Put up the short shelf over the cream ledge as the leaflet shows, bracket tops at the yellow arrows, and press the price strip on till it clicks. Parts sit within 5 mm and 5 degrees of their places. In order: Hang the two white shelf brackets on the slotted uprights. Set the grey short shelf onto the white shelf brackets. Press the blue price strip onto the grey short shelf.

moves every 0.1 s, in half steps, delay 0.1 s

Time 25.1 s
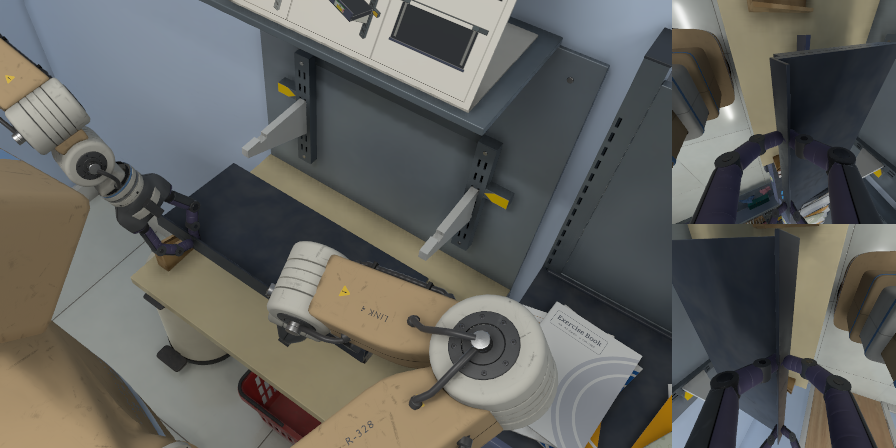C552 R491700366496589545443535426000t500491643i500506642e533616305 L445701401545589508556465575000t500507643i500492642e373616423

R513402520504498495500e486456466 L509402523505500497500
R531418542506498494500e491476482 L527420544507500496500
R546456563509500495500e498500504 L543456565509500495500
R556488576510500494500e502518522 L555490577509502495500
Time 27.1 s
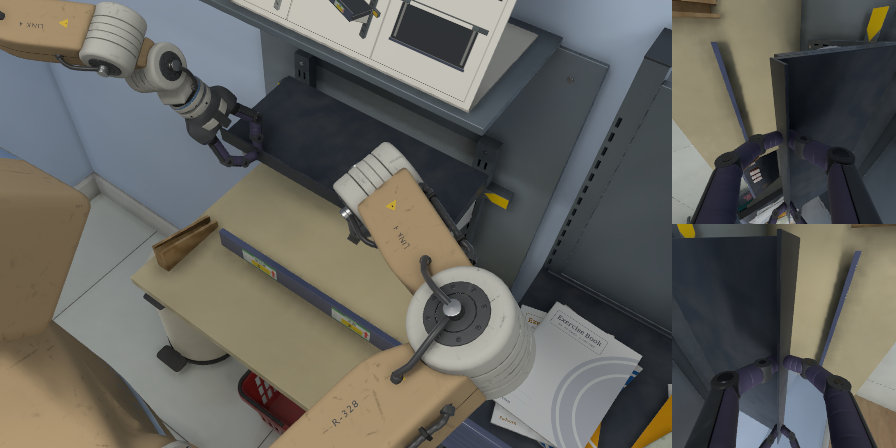C552 R517689402501585553446545429000t500491643i500506642e530617313 L470689437550585516553455572000t500507643i500492642e381618422

R508518509489500509500 L505520509488500507500
R505516504489500509500 L500518504489500509500
R500514500488500507500 L498514501491500508500
R499510498493500504500 L499510498493500504500
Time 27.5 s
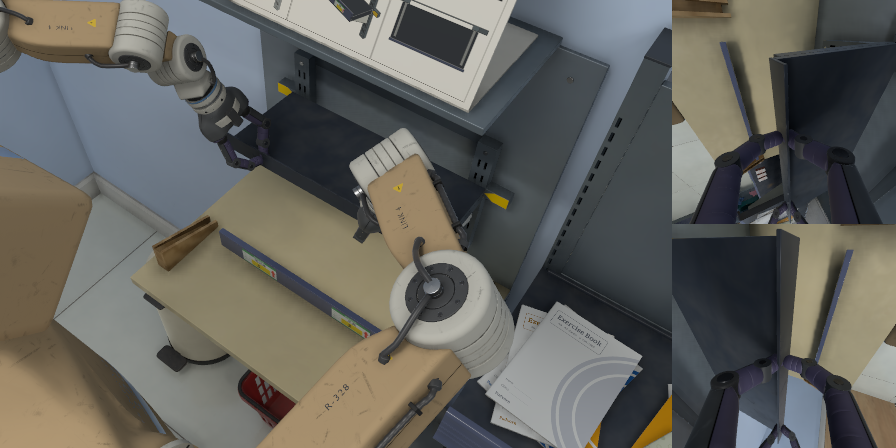C552 R518694405494590543443532424000t500491643i500506642e526621319 L472694440543590507556467576000t500507643i500492642e387621421

R498506497 L496510498
R498500497
L498498497
hold
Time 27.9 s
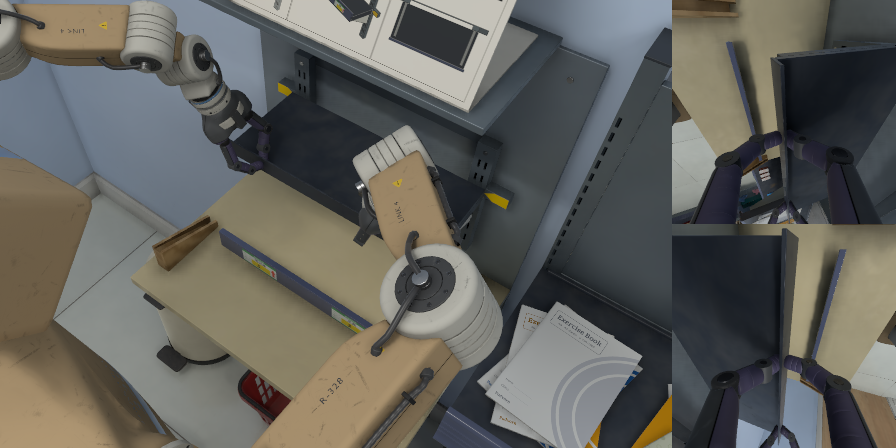C552 R518697405492591540443528423000t500493642i500506642e525622321 L472697440541591503557472577000t500505642i500492643e389622421

hold
R499498498t500516490i500479488 L498498497t500484490i500523487
Rt500499500i500499500 Lt500501500i500501500
R498482497t500498500i500502500 L498484497t500502500i500498500
R497460495t500496500i500504500 L498462497t500504500i500496500
